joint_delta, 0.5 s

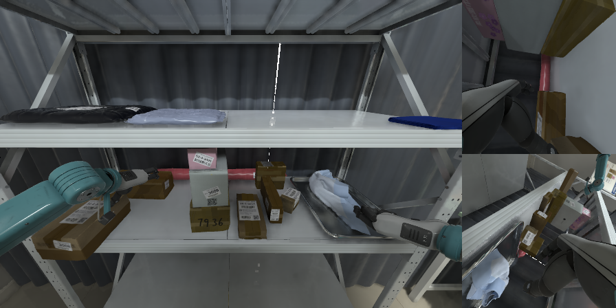R joints 14 23 36 125 67 -77 -105, 486 -398 112, 93 -25 -26, 26 97 0, 32, tips 15 14 125, 15 79 125, 7 43 74. L joints 62 57 -44 111 38 -68 -1, 587 330 112, 49 42 -77, -80 58 -19, 96, tips 15 31 111, 21 -124 111, 4 -125 113. Torso joints 380. Base. Head 0 22. Camera 138 0 425, 93 0 -37, 0 -100 0

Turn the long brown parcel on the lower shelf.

R500500501501501500500501t500500500i500500500m500500500 L576282459182226454683500t500501499i500500500
